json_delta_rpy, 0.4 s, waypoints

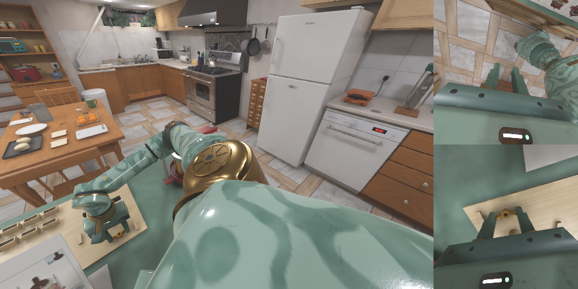R 419 -334 25, -1 1 -100, 75 66 0, 44. L 376 263 350, -1 0 -100, -66 -75 0, 26. Base. Head -86 35. Camera 55 -88 595, 6 -82 -57, -100 -7 0

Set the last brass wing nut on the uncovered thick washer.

{"right": {"position": {"x": -7.0, "y": -8.7, "z": 47.0}, "rotation": {"roll": 0.0, "pitch": -0.1, "yaw": 0.0}, "grip": 0.31}, "left": {"position": {"x": 0.0, "y": -0.2, "z": 0.0}}}
